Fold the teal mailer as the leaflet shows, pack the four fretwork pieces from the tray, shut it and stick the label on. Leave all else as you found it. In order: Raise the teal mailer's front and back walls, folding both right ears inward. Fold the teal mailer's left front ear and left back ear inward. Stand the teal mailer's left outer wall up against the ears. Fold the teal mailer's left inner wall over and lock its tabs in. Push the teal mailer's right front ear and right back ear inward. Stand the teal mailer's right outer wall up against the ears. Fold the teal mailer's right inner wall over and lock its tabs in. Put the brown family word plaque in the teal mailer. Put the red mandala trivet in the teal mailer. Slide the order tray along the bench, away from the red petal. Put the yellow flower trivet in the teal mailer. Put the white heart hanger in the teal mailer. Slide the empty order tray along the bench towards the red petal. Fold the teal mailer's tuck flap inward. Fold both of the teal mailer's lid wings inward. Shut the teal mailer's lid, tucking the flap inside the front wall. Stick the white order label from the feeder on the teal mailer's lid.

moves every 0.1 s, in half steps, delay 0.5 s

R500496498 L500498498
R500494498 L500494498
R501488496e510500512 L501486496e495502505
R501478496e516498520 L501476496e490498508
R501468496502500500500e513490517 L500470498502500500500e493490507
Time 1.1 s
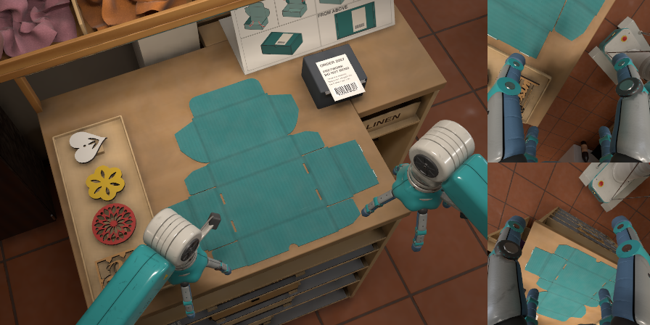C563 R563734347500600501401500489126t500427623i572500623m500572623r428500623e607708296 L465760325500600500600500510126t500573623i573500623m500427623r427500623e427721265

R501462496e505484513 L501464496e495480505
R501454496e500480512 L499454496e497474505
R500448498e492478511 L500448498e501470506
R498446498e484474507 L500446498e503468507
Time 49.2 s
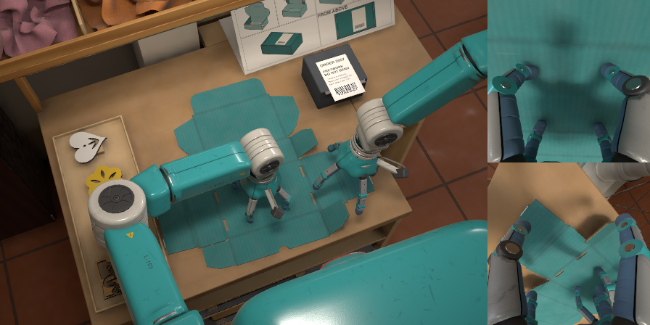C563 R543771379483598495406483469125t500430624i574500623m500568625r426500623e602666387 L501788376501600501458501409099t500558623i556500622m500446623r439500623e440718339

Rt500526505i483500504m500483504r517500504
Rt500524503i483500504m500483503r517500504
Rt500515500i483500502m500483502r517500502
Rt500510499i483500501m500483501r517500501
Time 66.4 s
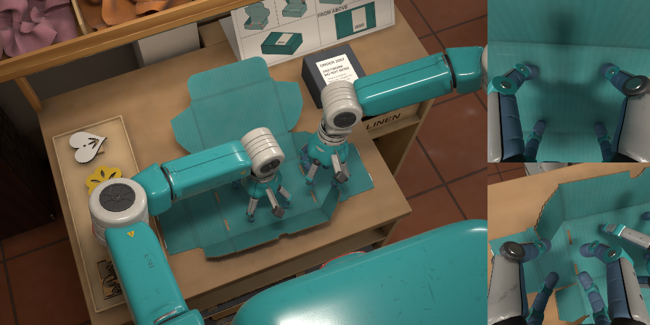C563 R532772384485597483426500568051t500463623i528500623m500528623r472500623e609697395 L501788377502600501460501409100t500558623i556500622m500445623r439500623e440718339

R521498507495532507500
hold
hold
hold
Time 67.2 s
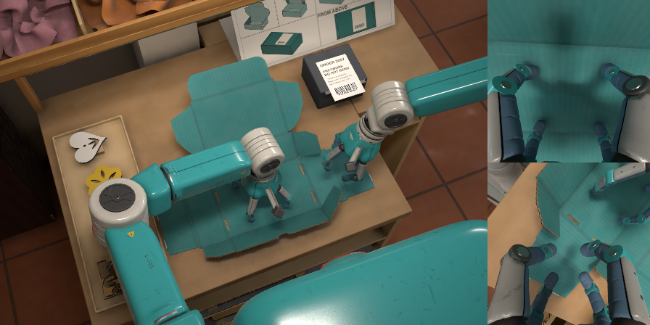C563 R542771387467594490471500596044t500471623i529500623m500528623r471500623e627695392 L501788377502600501460501409100t500558623i556500622m500445623r439500623e440718339

Rt500475493m500516499r514500493
Rt500480494i499500500m500516498r513500492
Rt500487495m500516497r513500491
Rt500491497m500516496r512500491
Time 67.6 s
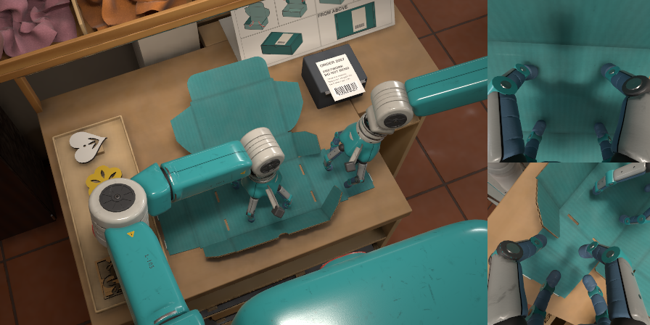C563 R542771387467594490471500596085t500445623i524500623m500543625r483500620e627695392 L501788377502600501460501409100t500558623i556500622m500445623r439500623e440718339

Rt500493497m500516495r511500490
Rt500493498m500516494r510500489
Rt500494497m500515493r509500489
Rt500494497m500512494r508500488
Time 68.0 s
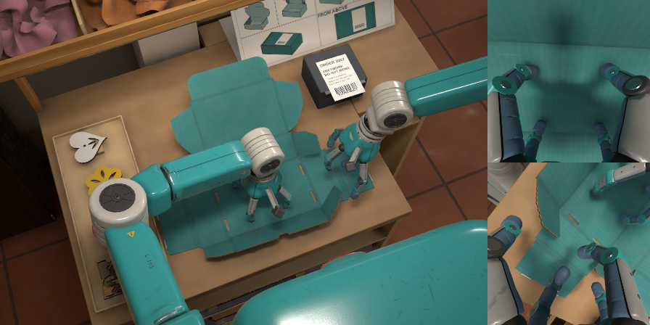C563 R542771387467594490471500596124t500422617i523500623m500560623r497500612e627695392 L501788377502600501460501409100t500558623i556500622m500445623r439500623e440718339

R501502503t500493496m500509495r508500488
R501522509499498504500m500506497r506500488
R501546515497496509500t500494496m500505497r504500490
R502554518495496513500t500494495m500505497r501500492
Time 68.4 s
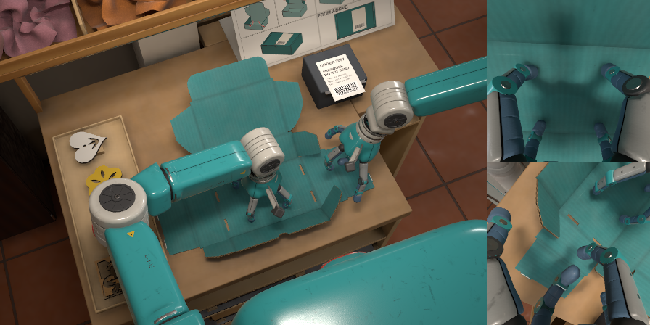C563 R542771387467594490471500596126t500413614i523500623m500579617r510500600e627695392 L501788377502600501460501409100t500558623i556500622m500445623r439500623e440718339

R500554517498496512500t500494495m500505498r500500494
R489546507499498508500t500495495m500505497r500500495
R478536497t500498497m500505497r500500497e475520506
R474532491t500499499m500505496e466518507
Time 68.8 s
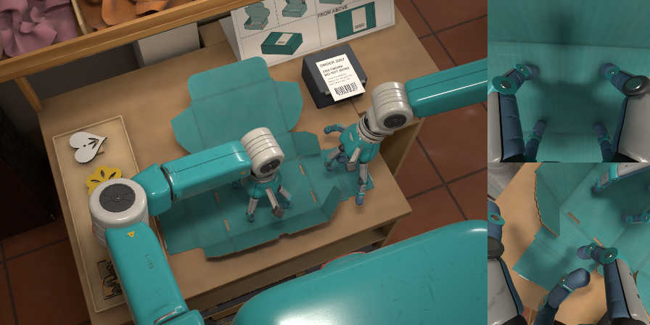C563 R542776389464593488469500595126t500405609i523500623m500588613r517500586e628699393 L501788377502600501460501409100t500558623i556500622m500445623r439500623e440718339

R472530490
R470520490m500503498
R465508490
R462506489i504500503
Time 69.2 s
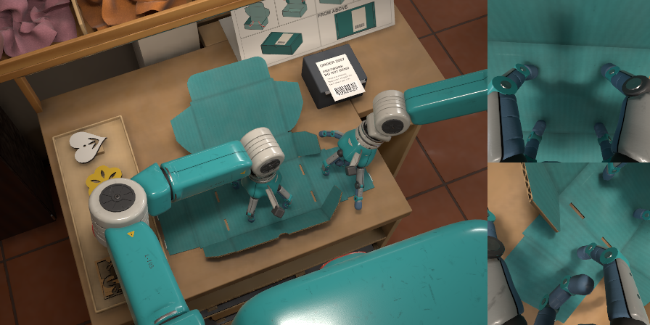C563 R540786390459590486468500595126t500400604i523500623m500593610r517500579e627707393 L501788377502600501460501409100t500558623i556500622m500445623r439500623e440718339

R460506486t500501501i507500504
R460506486i508500504m500498501
R462506487500500500500t500500499i512500505m500497502
R470502488495500513500t500499499i514500506m500497502
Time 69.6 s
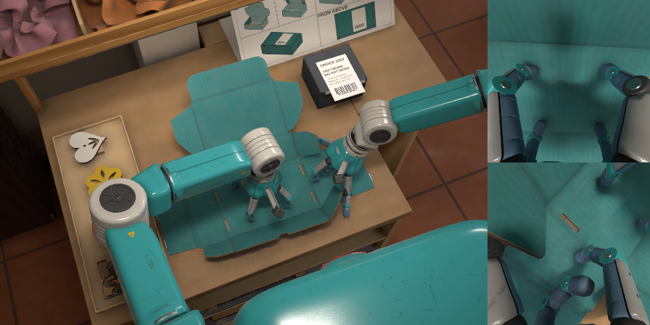C563 R533790388458590486468499595126t500398603i518500619m500598607r517500579e620710394 L501788377502600501460501409100t500558623i556500622m500445623r439500623e440718339

R484496492489500526500t500498498i514500506
R489492494488498534500t500498498i515500505m500501500
R489486494488498536500t500501500i507500503m500502498
R491482495488498536500t500501501i502500503m500502499
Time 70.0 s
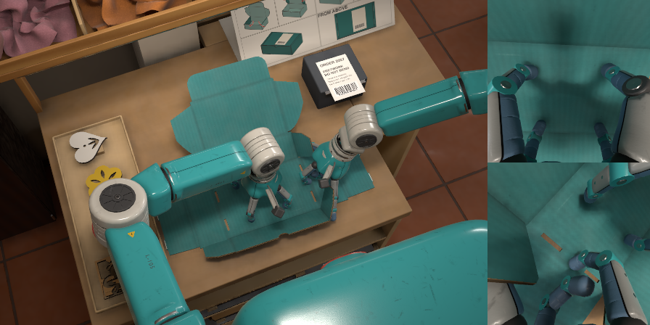C563 R526790386458590486468499595126t500399604i509500615m500596608r517500579e614712395 L501788377502600501460501409100t500558623i556500622m500445623r439500623e440718339

R491480497489498537500i497500501
R491482497489498537500m500502498
R492480499490498535500
R494482500494498523500
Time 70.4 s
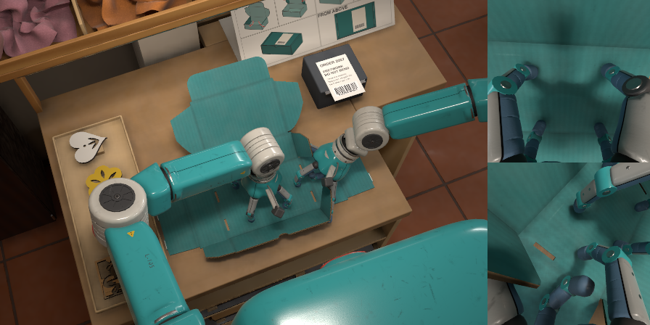C563 R524789385439577479468500595126t500399604i527500622m500599606r517500579e623719392 L501788377501600501460501409100t500558623i556500622m500445623r439500623e440718339

Rt500499499
R494492500i499500500m500499501
Rt500500501
hold
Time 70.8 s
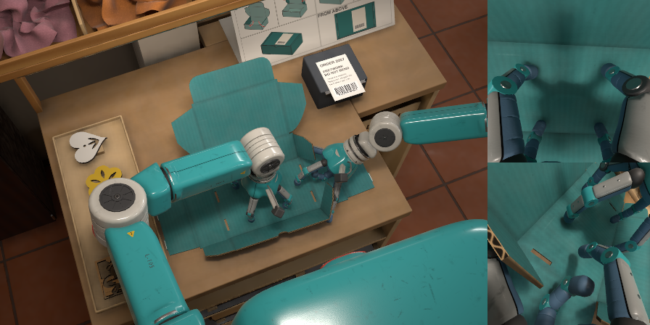C563 R524786385422557474468501595126t500399604i524500624m500600605r517500579e633733386 L501788377502600501460501409100t500558623i556500622m500445623r439500623e440718339

Rt500502502m500497502
Rt500503503
R494490498
R491490497
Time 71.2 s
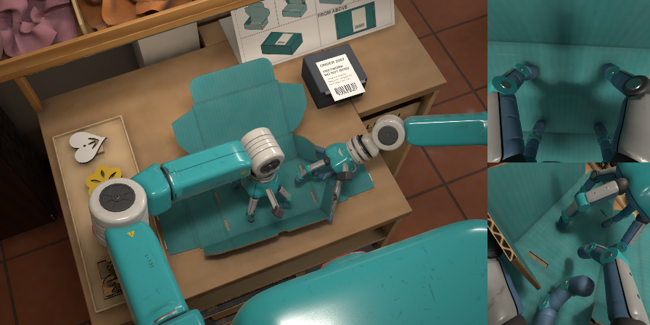C563 R524786385420554473468501595126t500398603i524500624m500601604r517500579e634735384 L501788377501600501460501409100t500558623i556500622m500445623r439500623e440718339

R487488494
R486486493t500499499m500501499
R484486492e489486509
R482484492t500500501
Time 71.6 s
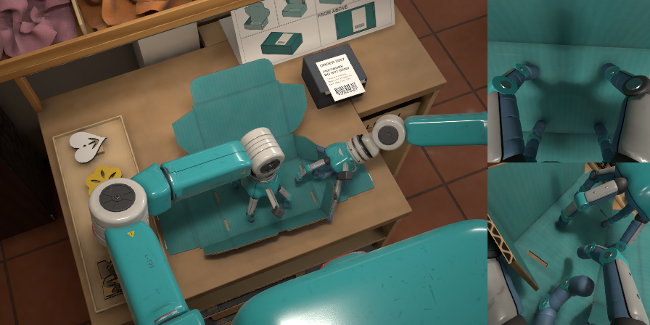C563 R524785385420553473469500595126t500399604i523500624m500597607r517500579e634735384 L501788377501600501460501409100t500558623i556500622m500445623r439500623e440718339

R481482493m500501499
Rt500503503
Rt500504504m500500501
hold
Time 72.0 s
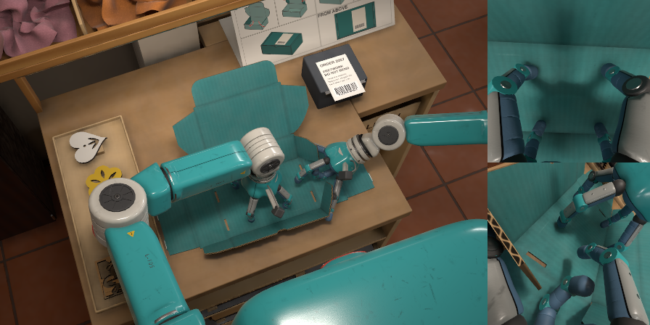C563 R523785385420554474469500595126t500398602i523500624m500598606r517500579e633734385 L501788377501600501460501409100t500558623i556500622m500445623r439500623e440718339

hold
R485488495
hold
Rt500521516m500493506
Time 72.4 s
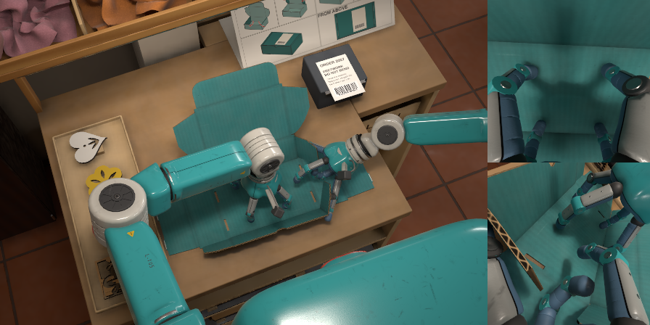C563 R523784384420553473468501595126t500399603i523500624m500600605r517500579e633733385 L501788377501600501459501409100t500558623i556500622m500445623r439500623e440718339

Rt500521517m500491509
Rt500521515
Rt500521514
Rt500524514
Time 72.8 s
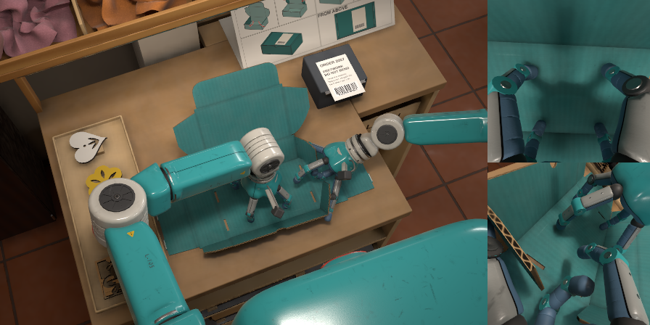C563 R523784384420553472468500595126t500399604i523500624m500602603r517500579e633733385 L501788377501600501459501409100t500558623i556500622m500445623r439500623e440718339

Rt500519512
Rt500516510
hold
hold
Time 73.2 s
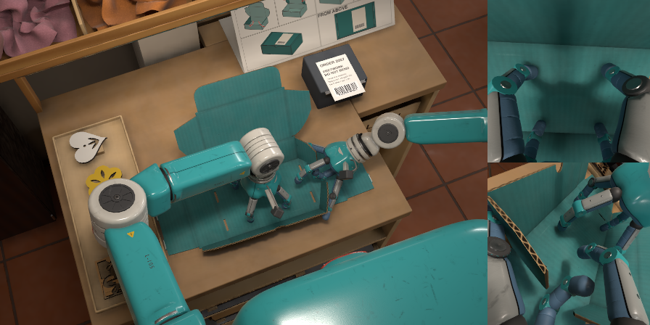C563 R523784384420553471467501594126t500409613i523500624m500600605r517500579e633733385 L501788376501600501459501409100t500558623i556500622m500445623r439500623e439718339

hold
R485498499
R491498501
hold
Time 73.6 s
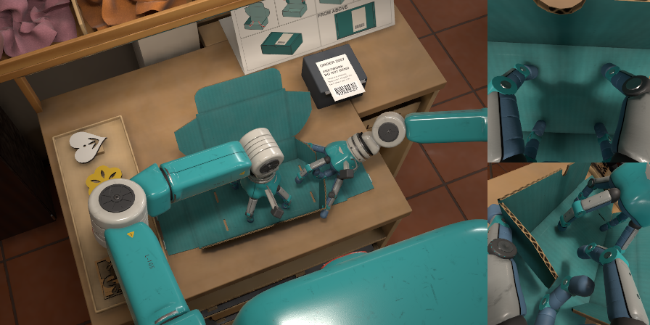C563 R524783384421553471466502594126t500411615i523500624m500599606r517500579e633733385 L501788376501600501459501409100t500558623i556500622m500445623r439500623e439718339

R489500502
Rt500502501m500494505
Rt500501500m500494506
Rt500501500
Rm500494506
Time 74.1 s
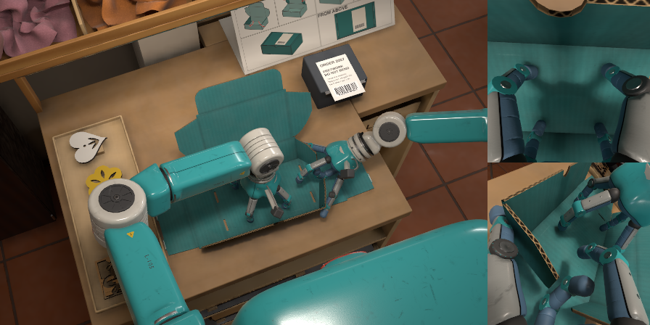C563 R524783384421553471466501594126t500414617i523500624m500598607r517500579e634733385 L501788376501600501459501409100t500558623i556500622m500445623r439500623e440718339

Rt500506504m500498502
Rt500509507m500493506
Rt500511508m500491507
Rt500514509
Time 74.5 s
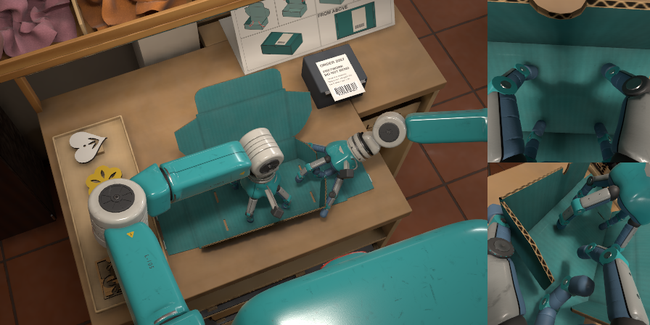C563 R524783385420554472468501595126t500410614i523500624m500597608r517500579e634733385 L501788376501600501459501409100t500558623i556500622m500445623r439500623e440718339

Rt500518511
Rt500519510
Rt500518509
Rt500517507m500494505
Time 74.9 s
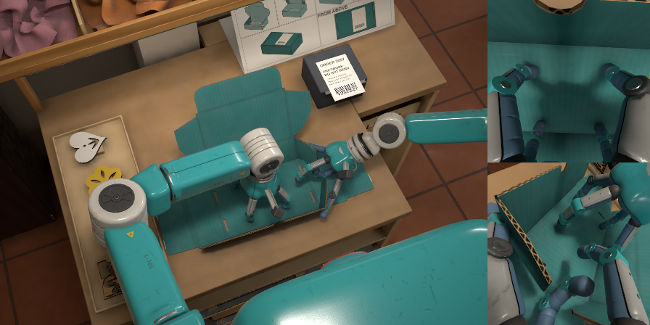C563 R524783384420554472467500595126t500410614i523500624m500596608r517500579e634733385 L501788376501600501459501409100t500558623i556500622m500445623r439500623e440718339

hold
hold
hold
hold
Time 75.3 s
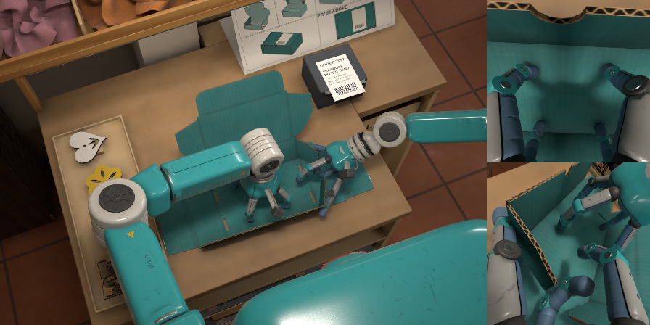C563 R524783384421553471466501594126t500417619i523500624m500595610r517500579e634733385 L501788376501600501459501409100t500558623i556500622m500445623r439500623e439718339

hold
Rt500499500i497500500m500482512r498500510
Rt500514503i494500500m500477514r469500544
Rt500515504
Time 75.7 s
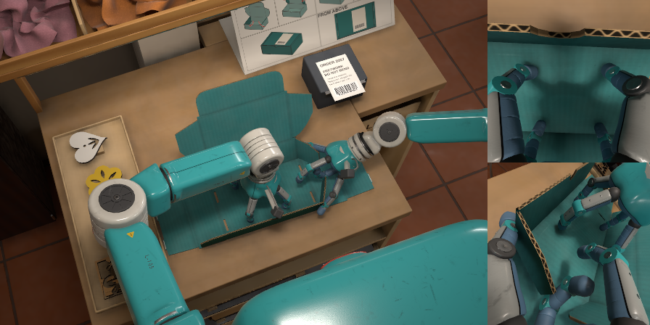C563 R524783384421553471467501594126t500421620i523500624m500595609r517500579e634733385 L501788376501600501459501409100t500558623i556500622m500445623r439500623e440718339

Rt500515505i494500500r474500529
Rt500510503i494500499m500484509r491500508
Ri494500499r501500502
Ri494500500r504500501
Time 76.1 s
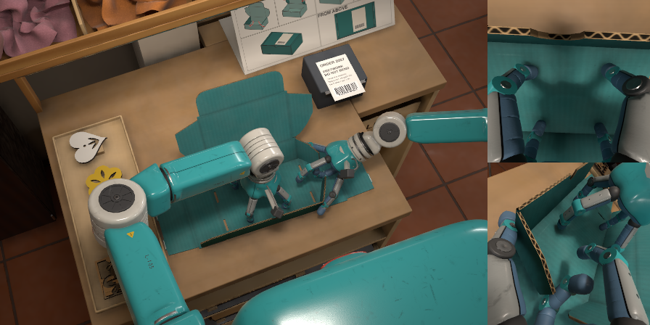C563 R524783385420553472467500595126t500419619i521500624m500591612r514500595e634733385 L501788376501600501459501409100t500558623i556500622m500445623r439500623e440718339

Ri495500500r504500500
Ri495500500r505500500
Ri494500500r505500500
Ri494500500
